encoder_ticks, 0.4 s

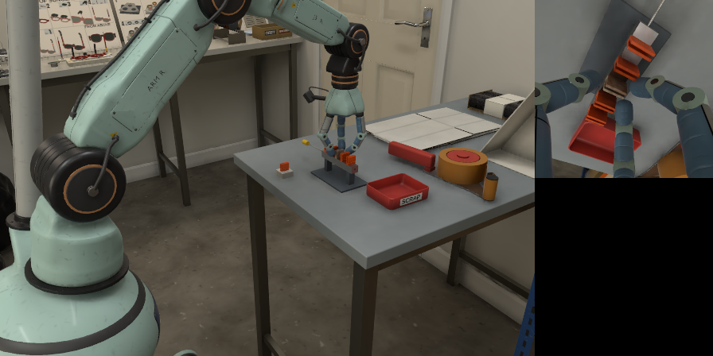R joints -7 30 76 -2 63 10, 559 71 80, 0 0 -100, 100 -3 0, 26, tips 0 -32 146, 14 8 146, -13 8 147. Torso joints 155. Camera -118 -754 522, 44 78 -44, 86 -51 -4
1966,2392,2911,2030,2760,2159,26,0,-32,146,14,8,146,-13,8,147,155

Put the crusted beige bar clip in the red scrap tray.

1966,2396,2916,2030,2750,2159,26,0,-32,146,14,8,146,-13,8,147,155
